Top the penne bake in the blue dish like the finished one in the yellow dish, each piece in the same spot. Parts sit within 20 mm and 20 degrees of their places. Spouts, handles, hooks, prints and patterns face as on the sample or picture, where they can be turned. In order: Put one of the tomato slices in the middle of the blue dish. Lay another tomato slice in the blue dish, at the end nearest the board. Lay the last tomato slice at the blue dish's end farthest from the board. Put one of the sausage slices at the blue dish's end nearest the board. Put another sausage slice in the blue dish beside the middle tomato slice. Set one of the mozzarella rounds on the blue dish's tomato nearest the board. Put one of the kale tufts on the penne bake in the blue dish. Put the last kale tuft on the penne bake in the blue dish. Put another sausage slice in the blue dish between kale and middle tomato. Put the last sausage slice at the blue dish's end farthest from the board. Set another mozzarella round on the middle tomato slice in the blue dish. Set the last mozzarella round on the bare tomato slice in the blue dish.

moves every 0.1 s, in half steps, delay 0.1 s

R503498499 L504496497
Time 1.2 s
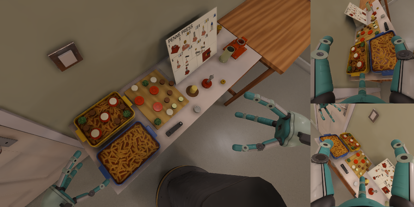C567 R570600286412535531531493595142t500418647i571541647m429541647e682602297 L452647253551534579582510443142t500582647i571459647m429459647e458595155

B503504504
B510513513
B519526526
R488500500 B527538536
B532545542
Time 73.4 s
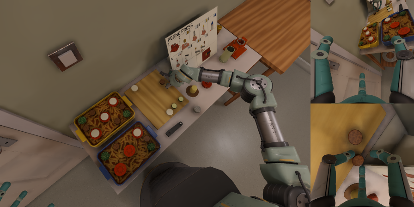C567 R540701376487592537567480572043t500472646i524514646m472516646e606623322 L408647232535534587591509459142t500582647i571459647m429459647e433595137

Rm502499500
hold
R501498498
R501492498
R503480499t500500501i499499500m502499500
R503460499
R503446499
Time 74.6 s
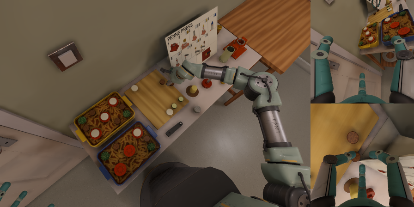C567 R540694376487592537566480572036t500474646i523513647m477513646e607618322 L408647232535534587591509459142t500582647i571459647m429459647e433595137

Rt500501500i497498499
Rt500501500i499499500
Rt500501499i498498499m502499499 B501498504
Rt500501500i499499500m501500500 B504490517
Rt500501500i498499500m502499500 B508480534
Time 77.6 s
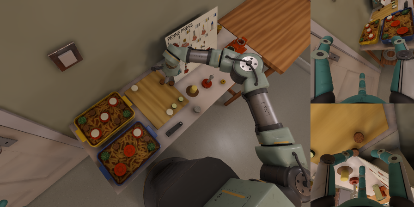C567 R536687375512598517532480593050t500467647i528516647m471516647e589608334 L411647222524534591595509471142t500582647i571459647m429459647e447595130

R530530487484484468500
R521536491487486474500
R512536495492490482500
R508530498495494488500
R505520498
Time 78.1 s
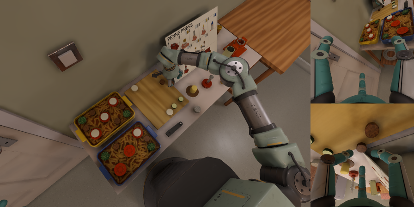C567 R540694373529595509520485597050t500467647i528516647m471516647e580613332 L411647222524534591595509471142t500582647i571459647m429459647e447594130

hold
hold
hold
R511514501
R519530504
R520536505
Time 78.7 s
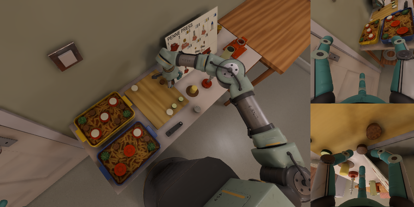C567 R542697374530595509519485597050t500467647i528516647m471516647e580615332 L411647222524534591595509471142t500582647i571459647m429459647e448594130

R517530503t500505500i496498500m504498500
R509518500t500506500i495497500m505497500
Rt500506500i495497500m505497500
R503502499t500505500i495497500m505497500
Rt500505500i495497500m505497500
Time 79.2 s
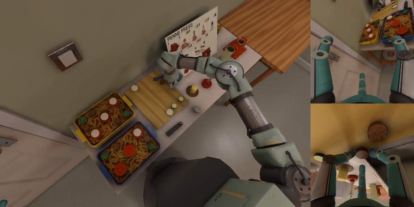C567 R543701374530595509520485597039t500473647i524514647m476514647e580618333 L411647222524534591595510471142t500582647i571459647m429459647e447595130

Rt500502499i496498499m503498499
R504500500i497498498
R504494500i498497498
R504482500i499497499
R504462500t500502500
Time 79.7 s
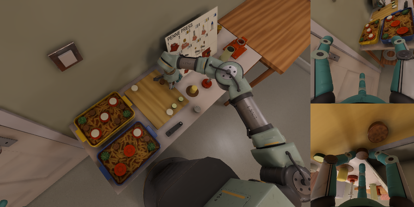C567 R543701374530595509519485597034t500474646i521513646m480511646e580618333 L411647222524534591595509471142t500582647i571459647m429459647e447595130

R503446499
R504454497
hold
hold
hold
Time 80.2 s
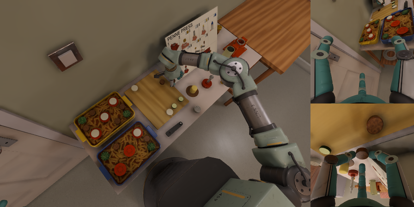C567 R543694374530595509520484597034t500474647i522513647m480512646e582613333 L411647222524534591595510471142t500582647i571459647m429459647e447594130

hold
R495486484
R488476464500502500500
R478472433501504503500
R471476408499508502500
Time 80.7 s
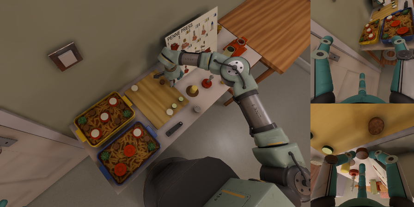C567 R541691369530595509520484597034t500474647i522513647m480512646e582609333 L411647222524534591595509471142t500582647i571459647m429459647e448595130

R465482391499510502500
R462486384500512500500
R459490381499512502500
R457492380499512502500
R460492379499514502500
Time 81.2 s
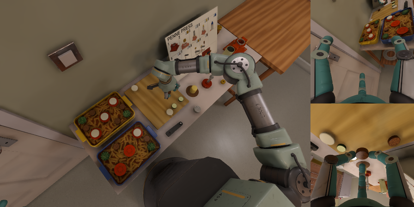C567 R533689347529595507527484595034t500474647i522513647m480511646e580605332 L411647222524534591595509471142t500582647i571459647m429459647e447595130

R460490379499514502500
R460490379499516502500
R459492381499516502500
R461492382499516502500
R461492382499514502500
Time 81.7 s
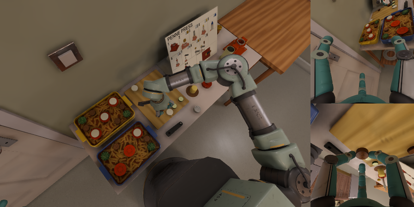C567 R523687321529596504538485591034t500474647i522513647m480511646e570605328 L411647222524534591595509471142t500582647i571459647m429459647e447594130

R459492381499514502500
R460492379499514502500e440518469
R460492379499514502500e435520464
R459492381499514502500e435526461
R459494381499512502500e430522454
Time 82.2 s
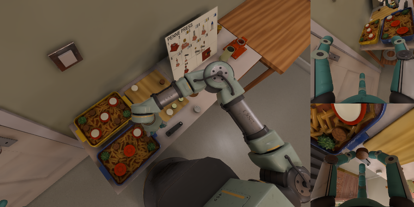C567 R513686295528596501548485587034t500474647i522513647m480511646e557608321 L411647222524534591595509471142t500582647i571459647m429459647e448594130

R460496384499510502500
R463504390497510501500
R468510402497508501500
R478518426499506502500
R484526450
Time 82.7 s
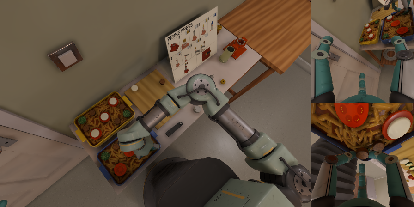C567 R504687272528596498554486583034t500474647i522513647m480511646e543613311 L411647222524534591595509471142t500582647i571459647m429459647e447594130

R493528476
R499528490
R502522497
R503514499500502500500i500498499
Rt500501500i500499500
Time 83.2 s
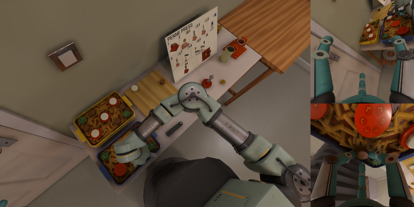C567 R503693267527596498555486583034t500474647i522513647m480511646e541617309 L411647222524534591595509471142t500582647i571459647m429459647e447594130

Rt500499500i501500500m499500500
Rt500497500i501501500m498501500
Rt500496500i503502500m497502500
Rt500496500i503502500m496503500
Rm496503500
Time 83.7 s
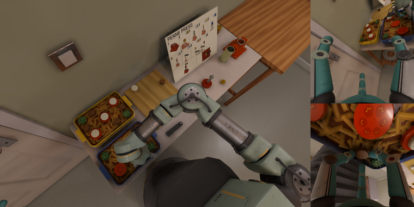C567 R503694267527596498555486582040t500471647i524514647m478513646e541617309 L411647222524534591595509471142t500582647i571459647m429459647e448594130

hold
hold
hold
R503482499
R504468505
R509454528503498504500
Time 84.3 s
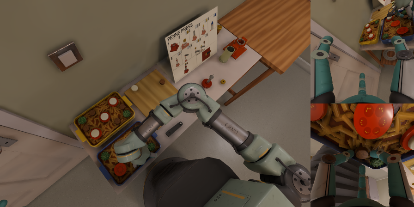C567 R503692267527596498555486582045t500469647i526515647m474515646e541616309 L411647222524534591595509471142t500582647i571459647m429459647e447594130

R516454557504498505500t500498500i503501500m497501501
R523466591509498509500
R529480612509500512500i502501500
R531494625511500513500m499501500
R531500629512498516500
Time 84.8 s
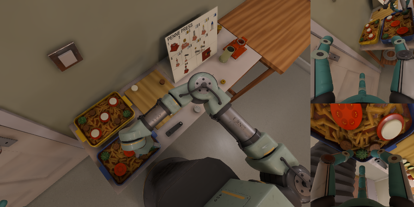C567 R507686286521598503556486582050t500467647i529516647m472516647e553608318 L411647222524534591595509471142t500582647i571459647m429459647e447594130

R532506630514498517500
R532506630515498518500
R533508629517498519500e581502543
R532508628517498519500e581504539
R531508629517498519500e577510534
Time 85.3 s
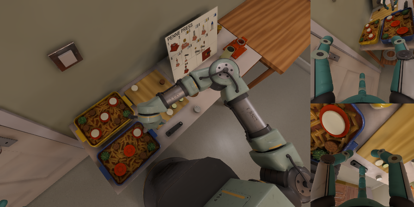C567 R512687312509599513556484581050t500467647i528516647m471516647e572607329 L411647222524534591595509471142t500582647i571459647m429459647e448595130

R531506629517498519500
R531506629517498519500
R533508629515498518500
R532508630515498518500
R532508630514498517500
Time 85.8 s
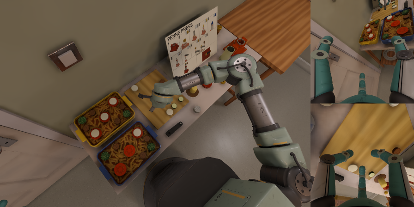C567 R519689340496597525557482580050t500467647i528516647m471516647e589609334 L411647222524534591595509471142t500582647i571459647m429459647e447594130

R531510629515498515500
R530510627513498514500
R529512612511498513500
R524512596510500510500
R517516567
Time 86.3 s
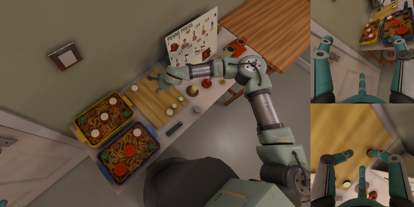C567 R525692367485593533558481579050t500467647i528516647m471516647e600615336 L411647222524534591595509471142t500582647i571459647m429459647e447595130

R511516545504500505500
R508510523
hold
hold
R501498498
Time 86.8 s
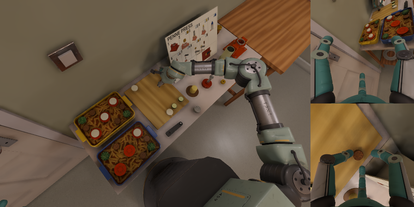C567 R526695375483592535559481579050t500467647i528516647m471516647e601617337 L411647222524534591595509471142t500582647i571459647m429459647e447595130

hold
R500502500
R499516506
R495530513
R495534513
R498530508t500505500i496498500m504498500
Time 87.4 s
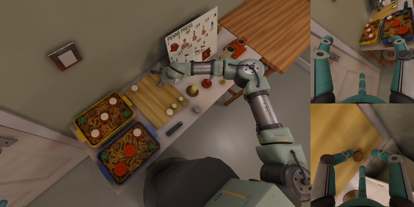C567 R525698377483592535559481579050t500467647i528516647m471516647e599620336 L411647222524534591595509471142t500582647i571459647m429459647e447595130

R501518503t500506500i495497500m505497500
Rt500506500
Rt500505500i495497500m505497500
R503502502t500505500i495497500m505497500
R503502502t500502499i497498499m503498499
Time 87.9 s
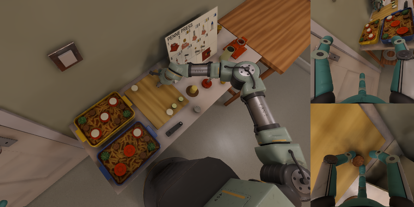C567 R525701377483592535559481579037t500474647i523513647m477514647e598622336 L411647222524534591595510471142t500582647i571459647m429459647e447595130

R503500502
R504494500t500501499
R503482499
R503462499
R503446499 L504496497
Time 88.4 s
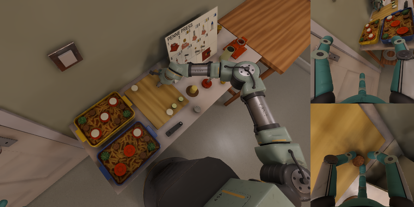C567 R525700378483592535559481579034t500474646i520512646m478514646e598620336 L411647222524534591595509471142t500582647i571459647m429459647e447595130

R504454497
hold
hold
Rt500503499i499500499m501497499
hold
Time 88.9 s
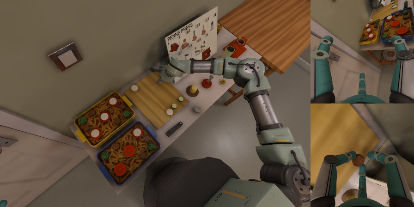C567 R525694378483592535559481579034t500474646i520512646m478514646e599617336 L411647222524534591595509471142t500582647i571459647m429459647e447595130

R501496498
R494486483500496500500
R484476463500492500500
R466472433500486500500
R454474406500482500500
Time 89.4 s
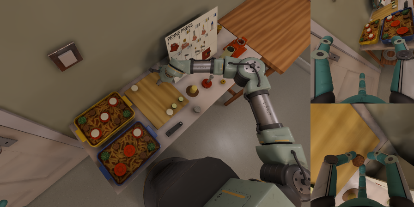C567 R522691372482592535556480581034t500475646i519512645m477513646e599615336 L411647222524534591595509471142t500582647i571459647m429459647e447595130

R444480386500478500500
R441484380500474500500
R440488377498472499500
R439488376498470499500
R439488376498468499500
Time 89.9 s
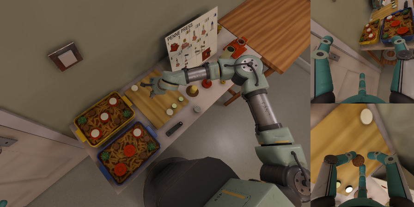C567 R510688350477592531541480589033t500475646i519512645m477513646e590611335 L411647222524534591595509471142t500582647i571459647m429459647e447595130

R440488377500466500500
R439488379500464500500
R440488377499464502500
R439490376497464501500
R439490376497464501500
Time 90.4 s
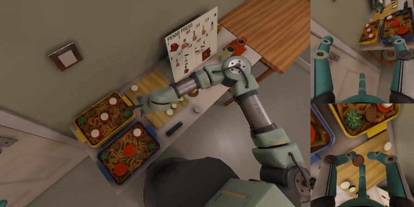C567 R496686323470592524517480597033t500475646i519512645m477513646e575609331 L411647222524534591595509471142t500582647i571459647m429459647e447595130

R438490378500464500500
R438488378500464500500
R438488378500466500500
R440488377499466502500
R440488377499468502500
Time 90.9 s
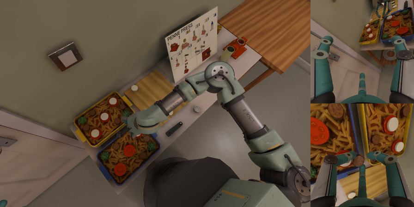C567 R481684296465592515491481598033t500475646i519512645m477513646e557608321 L411647222524534591595509471142t500582647i571459647m429459647e447594130

R440490377499468502500
R438492378500470500500
R439498379500472500500
R443508388500476500500
R453518403500480500500
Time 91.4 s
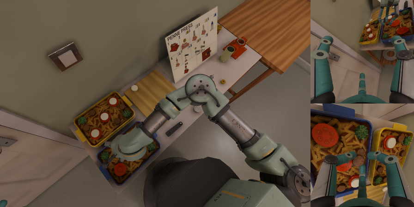C567 R467683270462592507469481593033t500475646i519512645m477513646e540609307 L411647222524534591595509471142t500582647i571459647m429459647e448594130

R468530430499486502500
R481538457499492502500
R493538480499496502500
R499532493
R501522498
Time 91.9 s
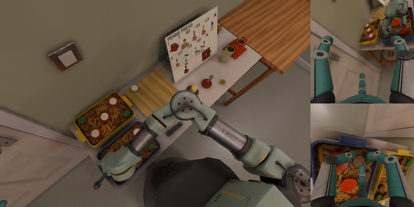C567 R460691258462592503461481590033t500475646i519512645m477513646e534615300 L411647222524534591595509471142t500582647i571459647m429459647e448594130

R503514499500500500500t500501500
Rm501499500
Rt500499500i501500500m499500500
Rt500498500i502501500m498501500
Rt500496500i503502500m497502500
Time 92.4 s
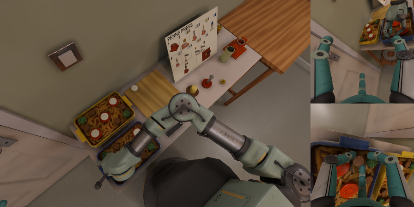C567 R460694257462592503461481590035t500474646i520512645m477514647e533617300 L411647222524534591595509471142t500582647i571459647m429459647e448594130

Ri503502500
R503496499
hold
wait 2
R503482499
R504466505
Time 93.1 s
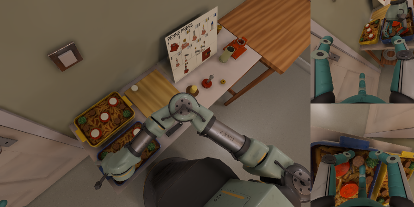C567 R460693257462592503461481590042t500470646i523514645m474515647e533616300 L411647222524534591595509471142t500582647i571459647m429459647e448594130

R509452528501500503500i502501501
R517452555502502505500t500496500i506503501m496502500
R525462590501502510500t500492500i509505501m493503500e555490565
R531476613502502513500m494503500e568498575
R534490627501504514500e582512583
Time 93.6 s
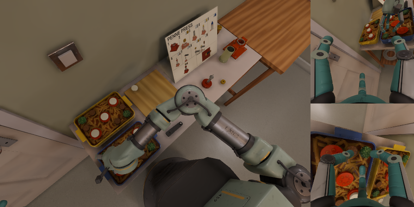C567 R463685268459591504463479590053t500465646i529517646m470517647e542612310 L411647222524534591595509471142t500582647i571459647m429459647e447594130

R533498629501504514500
R533500629502504517500
R533502629504504518500
R535502630504504518500i501500500
R535500630504504518500
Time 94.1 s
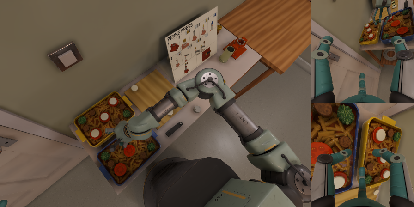C567 R469685296448585507468473591059t500462646i532519646m468519647e562615325 L411647222524534591595509471142t500582647i571459647m429459647e447594130

R535502630503504520500
R535502630503504520500
R535502630503504520500
R535500630503504520500
R533502629502504517500
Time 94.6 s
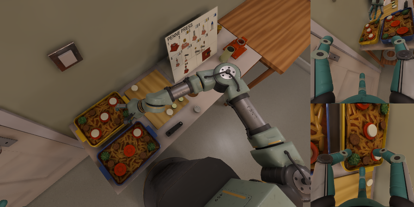C567 R476685324437577510475468591059t500462646i533519646m468519647e582621333 L411647222524534591595509471142t500582647i571459647m429459647e447594130

R533502629502504517500
R533506629502504517500
R533512626503504515500
R530520611502504513500
R524526592501504510500
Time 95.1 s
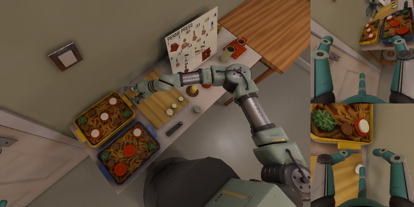C567 R483687352428569513481464591059t500462646i533519646m468519647e593626335 L411647222524534591595509471142t500582647i571459647m429459647e447594130

R517530560501502507500
R511528534
R507520513
hold
hold
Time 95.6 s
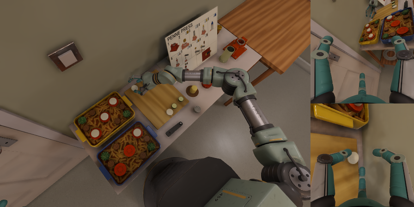C567 R486693363426566514484463591059t500462646i533519646m468519647e593632335 L411647222524534591595509471142t500582647i571459647m429459647e447594130

hold
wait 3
R502496497
hold
hold
hold
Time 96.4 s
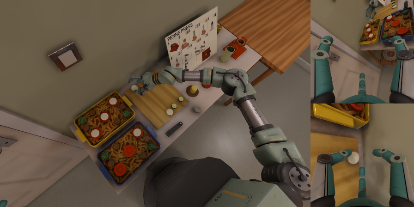C567 R486693363426566514484463591059t500462646i533519646m468519647e593631335 L411647222524534591595509471142t500582647i571459647m429459647e447594130

R493512501
R486528504
R485536503
R490530501t500504500i497498500m504498500
R498520499502500501500t500510500i491495500
R501510498t500507500m504497500
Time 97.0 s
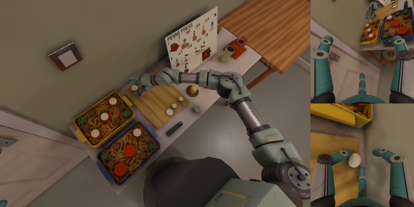C567 R483699364426566514484463591056t500464646i531518646m469518647e589636333 L411647222524534591595509471142t500582647i571459647m429459647e447594130

Rt500505500i496498500m504497500
Rt500503500i497499500m504497500
Rt500499500m501499500
R504496497t500502499i498499499m503498499
R504490497
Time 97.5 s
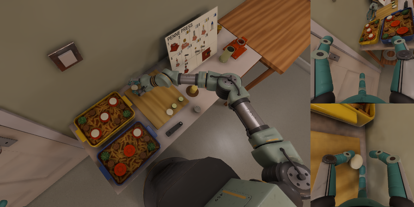C567 R483700364426566514484462591043t500471646i523514646m473516647e589637333 L411647222524534591595509471142t500582647i571459647m429459647e447594130

R504480497t500503500i498499500
R503460499
R504446497
R504454497
hold
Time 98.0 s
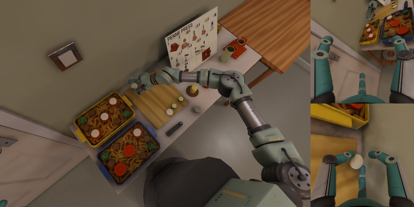C567 R483693364426565514484462591041t500471647i522513646m473516647e591632334 L411647222524534591595509471142t500582647i571459647m429459647e447594130

hold
hold
R503486483500498500500
R503474463500494500500
R502468430500490500500
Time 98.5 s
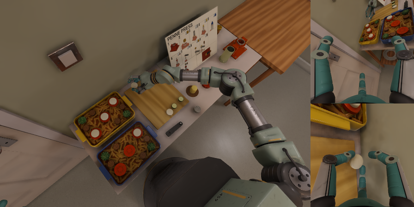C567 R483690360426566513482462591041t500471647i522513646m473516647e591630334 L411647222524534591595509471142t500582647i571459647m429459647e447594130

R504470403500484500500
R504476383500480500500
R505480377498476499500
R504484374498474499500t500502499m502497499
R504486374499472497500
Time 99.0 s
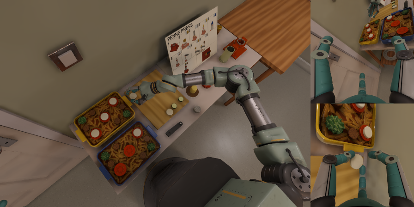C567 R483686335425566501468462587041t500471647i522513646m474516647e595626335 L411647222524534591595509471142t500582647i571459647m429459647e447594130

R502486373501472498500
R502486373501470498500
R502486373500470500500
R504486374498470499500
R502486373498472499500
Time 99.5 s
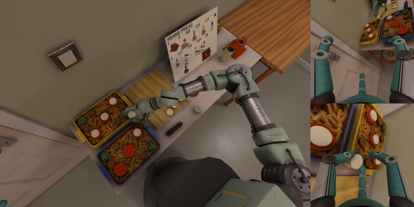C567 R482684310427567486451462579041t500471647i522513646m474516646e592625335 L411647222524534591595509471142t500582647i571459647m429459647e447594130

R501486375499472497500
R501488375501474498500
R503490376501474498500
R504498383500478500500
R505504397498482499500
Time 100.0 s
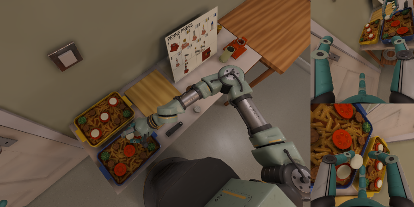C567 R482682283432568473436463567041t500471647i522513646m474516646e582626333 L411647222524534591595509471142t500582647i571459647m429459647e447594130

R503516421498488499500
R503524445500492500500e470520488
R503528470e479524488
R503526486
R504520497
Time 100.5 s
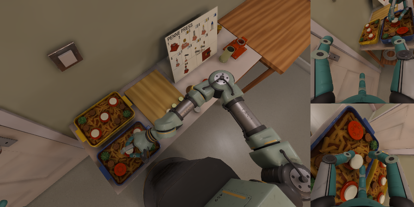C567 R482688271434568469432463564041t500471647i522513646m474516646e576631330 L411647222524534591595509471142t500582647i571459647m429459647e447594130

R502514501m501498500
Rt500501500m500499500
R503498499t500499500i501500500m499500500
Rt500497500i502501500m498501500
Rt500496500i504502500m497502500
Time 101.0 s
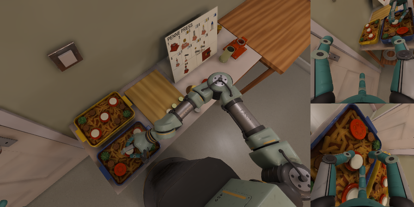C567 R482689271434568469432463564043t500470647i523513646m472517647e576632330 L411647222524534591595509471142t500582647i571459647m429459647e447594130

Rt500496500i504503500m496502500
Rt500496500i506504500m498501500
hold
Ri504502501
hold
